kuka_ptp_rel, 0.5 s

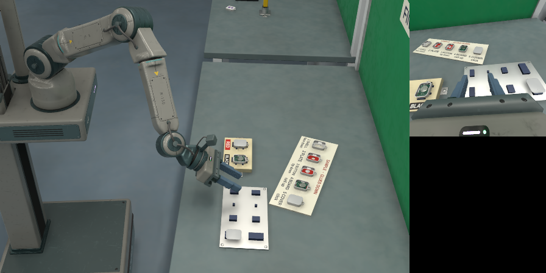R joints 26 57 -25 94 -57 -49 -133, 638 -400 70, 83 -10 -55, -12 -99 -1, 46. Torso joints 524. Camera 493 -1566 1101, 4 80 -60, 100 -5 0

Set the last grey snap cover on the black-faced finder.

PTP_REL {A1 10.52, A2 9.01, A3 -2.25, A4 -20.35, A5 -12.42, A6 -3.30, A7 13.94}
